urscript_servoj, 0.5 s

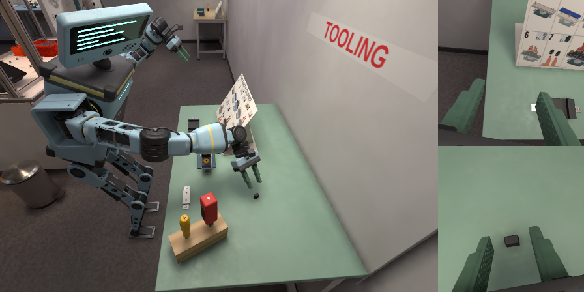R joints 115 27 -105 56 -124 78 93, 725 -381 933, 36 -57 -74, -83 -56 3, 41. L joints 111 80 -44 131 -90 92 42, 427 350 1185, 64 -10 -76, -15 -99 0, 58. Torso joints 422. Base. Camera 544 -894 1590, 5 75 -66, 100 -5 1
servoj([2.0126, 0.4688, -1.8401, 0.9711, -2.1696, 1.3575, 1.6210]) # right
rq_move(160) # right
servoj([1.9385, 1.3914, -0.7626, 2.2810, -1.5729, 1.6130, 0.7285]) # left
rq_move(121) # left
set_torso([0.422])
set_base([0.000, 0.000, 0.0000])

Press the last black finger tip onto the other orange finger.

servoj([1.9855, 0.4390, -1.8422, 0.9001, -2.1785, 1.3313, 1.6234]) # right
